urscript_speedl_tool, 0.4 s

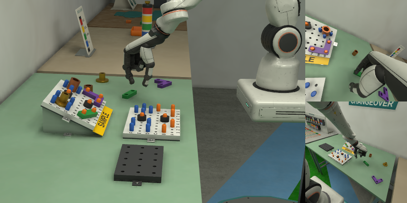R -37 501 1800, 2 100 -1, -84 2 55, 20, tips 21 37 176, 22 96 178, 9 61 105, -14 57 94, -30 56 85. Camera 591, 1 31 95, 100 -3 0

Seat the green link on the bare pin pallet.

speedl(in_tool([-0.114, 0.163, 0.052, 0.01, 0.00, -0.27]), a=5)
rq_move(218)
set_thumb([0.000, 0.000, 0.000])
set_index([0.000, 0.000, 0.000])
set_middle([0.000, 0.000, 0.000])
set_ring([0.000, 0.000, 0.000])
set_little([0.000, 0.000, 0.000])
